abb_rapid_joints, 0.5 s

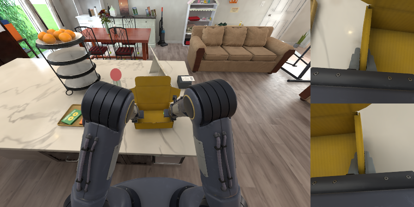R joints -44 47 -39 108 10 6 4, 548 -106 56, 52 2 -85, 3 -100 0, 9. L joints -49 48 -46 112 33 6 -12, 535 128 55, 52 3 -85, 7 -100 0, 10. Torso joints 582. Base. Head 0 46. Camera 54 1 682, 70 0 -72, 0 -100 0
T_ROB_R: MoveAbsJ [-43.5,46.7,-38.9,108.3,9.8,6.2,3.9], vmax, fine, tool0;
T_ROB_R: g_MoveTo 9.3;
T_ROB_L: MoveAbsJ [-48.5,48.3,-46.2,111.7,32.6,5.6,-12.1], vmax, fine, tool0;
T_ROB_L: g_MoveTo 9.9;
Set_torso [582.0];
Set_base [0.0,0.0,0.0];
Set_head [-0.1,45.8];

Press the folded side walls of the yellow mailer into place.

T_ROB_R: MoveAbsJ [-43.6,46.5,-38.8,108.4,9.8,6.6,3.9], vmax, fine, tool0;
T_ROB_R: g_MoveTo 7.2;
T_ROB_L: MoveAbsJ [-50.1,49.6,-47.5,111.5,33.3,5.7,-11.0], vmax, fine, tool0;
T_ROB_L: g_MoveTo 7.2;
Set_base [12.7,48.2,-2.8];
